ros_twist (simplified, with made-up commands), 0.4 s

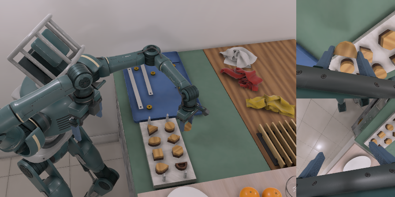R 325 -136 443, 0 0 -100, 0 100 0, 110. L 516 324 95, 0 1 -100, -25 -97 0, 54. Base. Camera 837 -689 1239, -34 65 -68, 88 47 0

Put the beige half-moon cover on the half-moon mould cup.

right_twist: {linear: {x: 0.000, y: 0.000, z: 0.000}, angular: {x: 0.00, y: 0.00, z: 0.00}}
right_gripper: {position: 0.110}
left_twist: {linear: {x: 0.080, y: -0.246, z: 0.000}, angular: {x: 0.00, y: 0.00, z: -0.90}}
left_gripper: {position: 0.045}
cmd_vel: {linear: {x: 0.000, y: 0.000}, angular: {z: 0.000}}
